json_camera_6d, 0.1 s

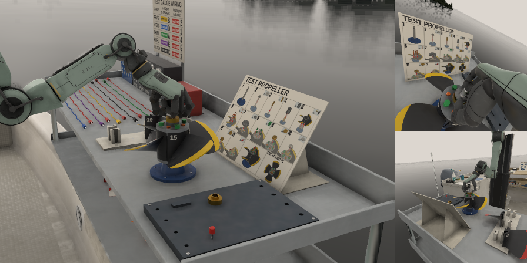R -76 -42 1330, 8 86 50, 94 10 -31, 19, tips 23 29 128, 23 83 131, 8 52 81, -14 50 72. Base. Camera 1466, 1 -94 -33
{"arm": {"position": [-0.076, -0.042, 1.330], "rotation": [0.318, -0.497, 0.807, 0.945, 0.097, -0.312], "gripper": 0.019, "thumb": [0.023, 0.029, 0.128], "index": [0.023, 0.083, 0.131], "middle": [0.008, 0.052, 0.081], "ring": [-0.014, 0.050, 0.072]}, "base": [0.000, 0.000, 0.000]}

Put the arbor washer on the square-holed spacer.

{"arm": {"position": [-0.076, -0.040, 1.330], "rotation": [0.318, -0.495, 0.808, 0.945, 0.098, -0.312], "gripper": 0.015, "thumb": [0.023, 0.031, 0.128], "index": [0.024, 0.078, 0.130], "middle": [0.008, 0.053, 0.079], "ring": [-0.014, 0.050, 0.071]}, "base": [0.000, 0.000, 0.000]}
